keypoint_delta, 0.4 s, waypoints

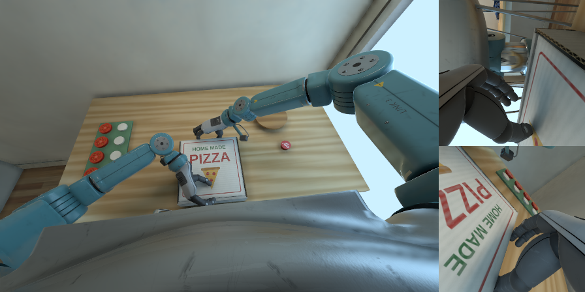R -48 564 349, -18 98 11, -98 -17 -7, 69, tips 18 5 124, 21 89 125, 4 89 125. L -34 535 109, 71 70 -4, -11 16 98, 43, tips 17 -17 125, 21 -74 125, 4 -76 125. Base. Camera 1415, 0 88 47, 100 0 0

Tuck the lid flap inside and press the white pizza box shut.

R500496501504501500496499499t497496500i500503500m500503500 L500498501500501501500498492t500502499i500494500m500496500 B500500500
